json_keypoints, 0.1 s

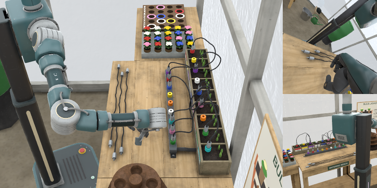R 304 -453 110, 21 21 -95, -54 84 6, 14, tips 17 27 107, 17 68 108, 6 44 74, -10 41 66, -22 39 59. Base. Camera -40 -1353 1192, 28 69 -67, 92 -40 -3
{"arm": {"points": [278.4, -477.9, 224.8, 313.1, -467.5, 109.1, 294.6, -438.6, 111.3], "thumb": [17.0, 26.5, 106.9], "index": [17.3, 67.9, 107.8], "middle": [6.4, 43.9, 74.1], "ring": [-9.9, 40.5, 66.5], "little": [-21.7, 39.4, 59.1]}, "base": [0.0, 0.0, 0.000]}

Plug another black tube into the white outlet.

{"arm": {"points": [269.2, -455.1, 220.7, 296.6, -449.4, 102.7, 272.5, -424.4, 103.5], "thumb": [17.0, 26.4, 106.9], "index": [17.2, 67.7, 107.8], "middle": [6.4, 43.9, 74.0], "ring": [-9.9, 40.6, 66.3], "little": [-21.3, 39.6, 58.6]}}
